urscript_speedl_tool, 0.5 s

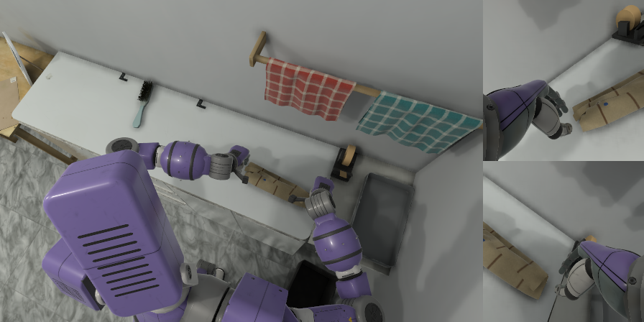R 171 1077 279, -4 100 -8, 40 9 91, 22, tips 15 28 124, 21 65 125, 4 66 125, -13 66 122. L -89 1076 394, -4 100 -8, -40 -9 -91, 22, tips 15 -28 124, 21 -66 125, 4 -66 125, -13 -66 121. Base. Camera 1965, -8 93 36, 100 8 0

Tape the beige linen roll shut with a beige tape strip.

speedl(in_tool([-0.003, -0.004, -0.015, -0.16, 0.00, 0.00]), a=5) # right
rq_move(196) # right
set_thumb([0.000, 0.000, 0.000]) # right
set_index([0.000, 0.000, 0.000]) # right
set_middle([0.000, 0.000, 0.000]) # right
set_ring([0.000, 0.000, 0.000]) # right
speedl(in_tool([0.000, 0.004, -0.014, 0.17, 0.01, 0.00]), a=5) # left
rq_move(194) # left
set_thumb([0.000, 0.000, 0.000]) # left
set_index([0.000, 0.000, 0.000]) # left
set_middle([0.000, 0.000, 0.000]) # left
set_ring([0.000, 0.000, 0.000]) # left
set_base([0.000, 0.000, 0.000])
